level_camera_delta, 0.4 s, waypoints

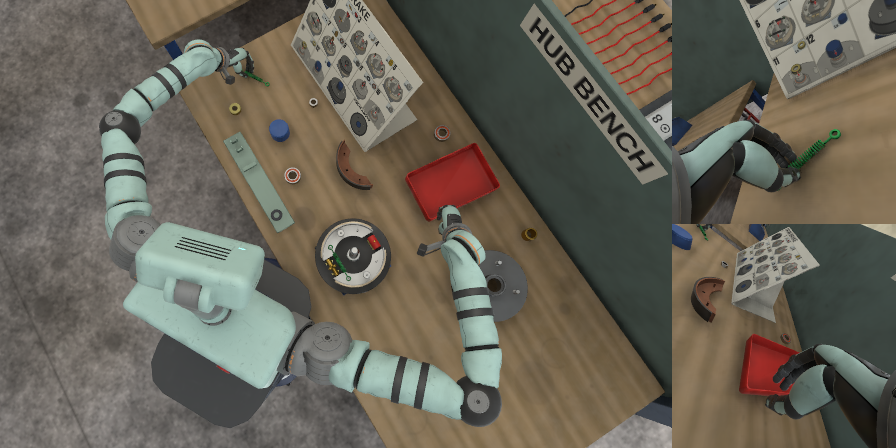R 266 1083 211, 0 100 0, 16 0 99, 16, tips 13 25 105, 20 53 105, 5 54 106. L -277 1221 713, 15 98 -9, -51 0 -86, 7, tips 13 -29 104, 20 -48 105, 5 -48 105. Base. Camera 1235, 0 98 19, 100 0 0

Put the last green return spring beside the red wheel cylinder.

R500500500t499500500m500500500 L500484500500500500493t501488496i499506498m500505498 B500500500
